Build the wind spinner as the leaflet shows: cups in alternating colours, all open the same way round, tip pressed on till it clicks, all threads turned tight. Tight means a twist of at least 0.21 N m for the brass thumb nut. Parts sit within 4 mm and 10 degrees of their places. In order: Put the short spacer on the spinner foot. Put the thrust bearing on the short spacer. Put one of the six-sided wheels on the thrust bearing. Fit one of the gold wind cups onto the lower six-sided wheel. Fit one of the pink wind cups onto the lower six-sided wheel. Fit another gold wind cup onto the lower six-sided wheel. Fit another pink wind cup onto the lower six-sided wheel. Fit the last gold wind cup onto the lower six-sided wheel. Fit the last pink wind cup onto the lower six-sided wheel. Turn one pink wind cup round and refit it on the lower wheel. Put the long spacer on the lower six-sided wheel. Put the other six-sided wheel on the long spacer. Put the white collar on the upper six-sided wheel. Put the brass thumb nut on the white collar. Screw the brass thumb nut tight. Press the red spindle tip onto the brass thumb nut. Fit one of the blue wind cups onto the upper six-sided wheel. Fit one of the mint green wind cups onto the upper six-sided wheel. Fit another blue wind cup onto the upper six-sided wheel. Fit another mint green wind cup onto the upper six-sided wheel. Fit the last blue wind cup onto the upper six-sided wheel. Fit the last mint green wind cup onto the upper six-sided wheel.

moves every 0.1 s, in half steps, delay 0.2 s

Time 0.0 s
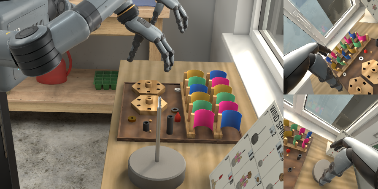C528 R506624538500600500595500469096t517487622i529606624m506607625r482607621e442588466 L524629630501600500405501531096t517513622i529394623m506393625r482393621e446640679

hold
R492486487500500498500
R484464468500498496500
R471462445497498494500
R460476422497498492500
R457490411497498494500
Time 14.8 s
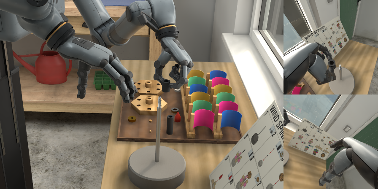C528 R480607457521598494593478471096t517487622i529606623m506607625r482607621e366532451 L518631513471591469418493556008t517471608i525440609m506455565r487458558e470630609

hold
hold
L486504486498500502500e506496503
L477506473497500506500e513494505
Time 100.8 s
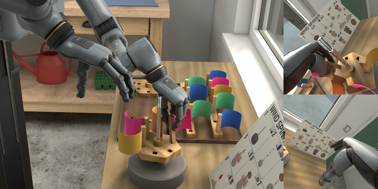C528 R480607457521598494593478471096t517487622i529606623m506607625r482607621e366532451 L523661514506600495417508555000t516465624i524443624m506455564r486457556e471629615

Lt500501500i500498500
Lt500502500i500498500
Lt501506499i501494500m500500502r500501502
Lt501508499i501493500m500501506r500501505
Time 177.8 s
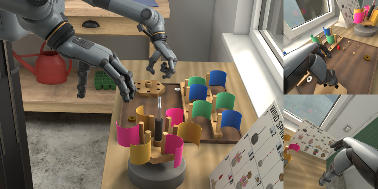C528 R480607457521598494593478471096t517487622i529606623m506607625r482607621e366532451 L518674621471590468418494557024t517481608i526426609m506456575r487460567e432604675

L485524578
L489518560
L494510533
hold
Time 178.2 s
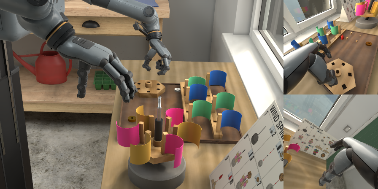C528 R480607457521598494593478471096t517487622i529606623m506607625r482607621e366532451 L514680638471590468419494558024t517481608i526426609m506456575r487460567e428602676

L500500500
hold
L498504496
L488522485
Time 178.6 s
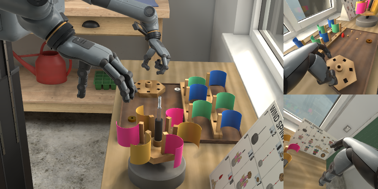C528 R480607457521598494593478471096t517487622i529606623m506607625r482607621e366532451 L514681642471590469419494558024t517481608i526426609m506456575r487460567e427603675

L481538474500500498500
L483540478
L490534485t500497500i500503500
L495528495t500491500i499509500
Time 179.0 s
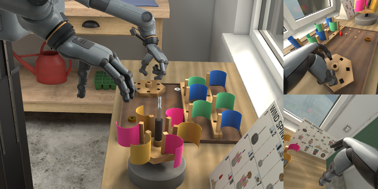C528 R480607457521598494593478471096t517487622i529606623m506607625r482607621e366532451 L511687638471590468419495558024t517481608i526426609m506456575r487460567e426604674

L498524498t500488500i499512500
L500514500i499511500
Lt500503500i500501499
Lt501502498i500503497m500500499r500500499
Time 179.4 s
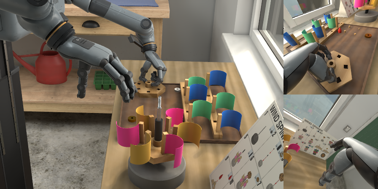C528 R480607457521598494593478471096t517487622i529606623m506607625r482607621e366532451 L510692637472591468419495558013t517474608i526434610m506456575r487460567e426608672

Lt501497497i499507495m500500497r500500497
Lt501492497i499509496
Lm500500497r500500497
Lt501490496i499511496m500500497r500500497
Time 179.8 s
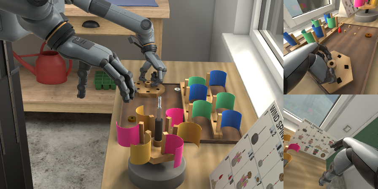C528 R480607457521598494593478471096t517487622i529606623m506607625r482607621e366532451 L510693637472591469419495558012t517475607i525437608m506456573r487460565e427608672

Lt500494498i499508498m500500497r500500497
Lt501493497i499509497m500500497r500500497
L500502500t501491496i499510496m500500497r500500497
L500498500t501490496i499511495m500500497
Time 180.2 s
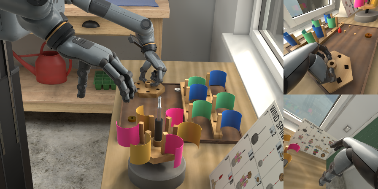C528 R480607457521598494593478471096t517487622i529606623m506607625r482607621e366532451 L510692637472591468419495558012t517474608i525437609m506456569r487460561e426608672

L500492500m500500497r500499498
L500478500t501492496i499510495m500500497
L500462500t502496497i499506497m500499498r500499498
L504452483t503497498i500505498r500499499
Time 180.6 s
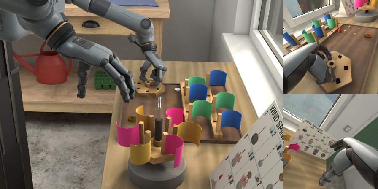C528 R480607457521598494593478471096t517487622i529606623m506607625r482607621e366532451 L510691637472591469419495558011t516474608i525437609m506456565r487459558e426607672

L509450457t503496498i500507497r500499499
L514450434t502495497i499508496r500499499
L514450420t501494497i499509496
L515452411t501492496i499510495r500499500
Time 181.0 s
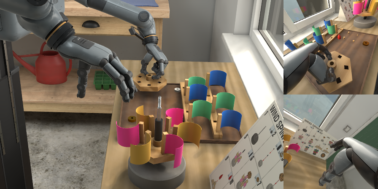C528 R480607457521598494593478471096t517487622i529606623m506607625r482607621e366532451 L511681631472591469419495558012t517474608i525436610m506455564r487458557e425604674

L515452409t502491496i499511495
L515452409
L515454411
L515454411i499511494
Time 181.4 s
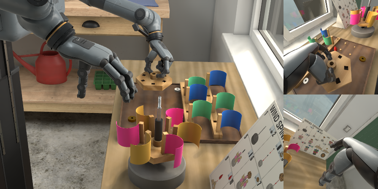C528 R480607457521598494593478471096t517487622i529606623m506607625r482607621e366532451 L514672614472591469419495558012t516473608i525436610m506455564r486457556e429603675

L517454409
L517456409
L515456411
L515454411
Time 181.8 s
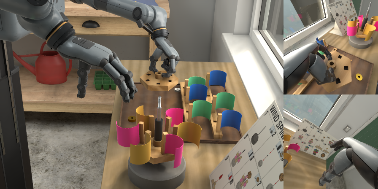C528 R480607457521598494593478471096t517487622i529606623m506607625r482607621e366532451 L518662594472591469419495558012t516474608i525437610m506455564r486457556e437607672

L515452409
L515454409500502500500
L515454411
L517454411
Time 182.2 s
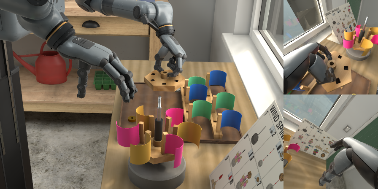C528 R480607457521598494593478471096t517487622i529606623m506607625r482607621e366532451 L522650571472591469419495558012t516474608i525437610m506455564r486457556e450613665

L517456409
L515454409
L515454411
L515454411
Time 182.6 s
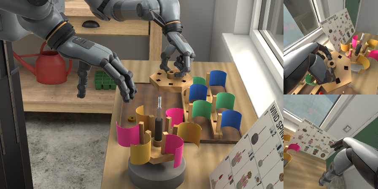C528 R480607457521598494593478471096t517487622i529606623m506607625r482607621e366532451 L525641551471591469419494559012t516474608i525437610m506455564r486457556e465618653

L515454411
L514458420
L512466434
L507476459
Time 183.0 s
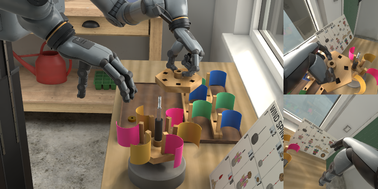C528 R480607457521598494593478471096t517487622i529606623m506607625r482607621e366532451 L528632534471591469419494559012t516474608i525437610m506455564r486457556e479618637

L502490484
hold
hold
Lt504491495
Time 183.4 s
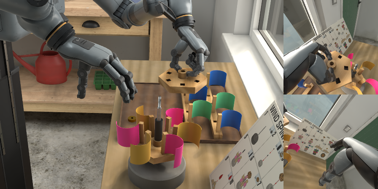C528 R480607457521598494593478471096t517487622i529606623m506607625r482607621e366532451 L530627524471591469419494559012t516474608i525437610m506455564r486457556e485617628

hold
L496498497
L477498479
L456500457498500502500
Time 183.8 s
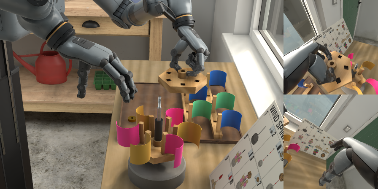C528 R480607457521598494593478471096t517487622i529606623m506607625r482607621e366532451 L530627524471591469419495559012t517474608i525436610m506455564r486457556e485617628

L443500445498500504500
L441500443
L452502453498500502500
L466504468
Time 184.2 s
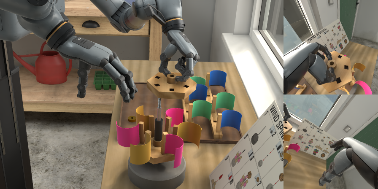C528 R480607457521598494593478471096t517487622i529606623m506607625r482607621e366532451 L520627514470590468419493558012t517474608i525436610m506455564r486457556e484619623

L482506484
L494510497
L498512500
L500512500
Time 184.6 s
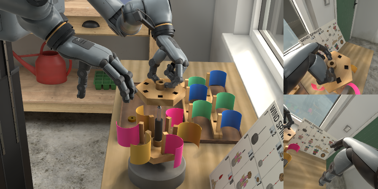C528 R480607457521598494593478471096t517487622i529606623m506607625r482607621e366532451 L514628508469589468419493558012t517474608i525436610m506455564r486457556e483621618

L500508500
hold
hold
hold
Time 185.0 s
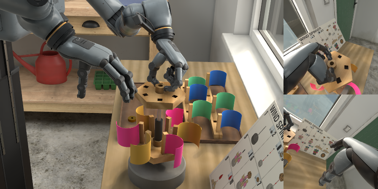C528 R480607457521598494593478471096t517487622i529606623m506607625r482607621e366532451 L514631508469589467419493559012t517474608i525436610m506455564r486457556e482621618

L500512502
L500524500
L500526500
L500522500
L500516500
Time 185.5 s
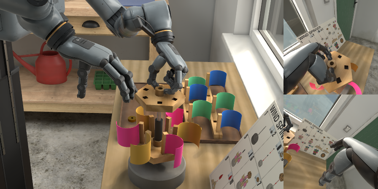C528 R480607457521598494593478471096t517487622i529606623m506607625r482607621e366532451 L514634508469589468419493558012t517474608i525436610m506455564r486457556e481622619

L500508500
L500504502
L500504504
L498504502
